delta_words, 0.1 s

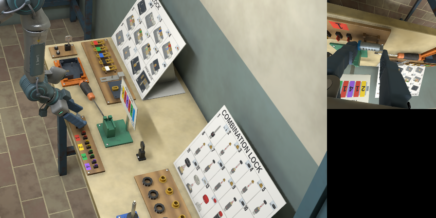R -143 1460 1453, 57 74 36, -35 -17 92, 58. Camera 1515, 8 69 71, 99 -12 0

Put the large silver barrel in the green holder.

R right 17 up 29 near 5 close 8
